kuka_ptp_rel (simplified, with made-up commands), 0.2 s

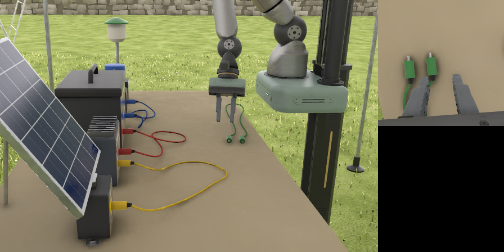R joints 2 39 44 140 45 -11 -92, 318 291 845, 9 41 -91, 97 -22 0, 30. Torso joints 532. Base. Camera 558 1557 1230, -10 -95 -31, -100 9 2

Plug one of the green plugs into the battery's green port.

PTP_REL {A1 -0.81, A2 0.51, A3 0.32, A4 0.56, A5 -1.09, A6 -0.42, A7 -0.65}
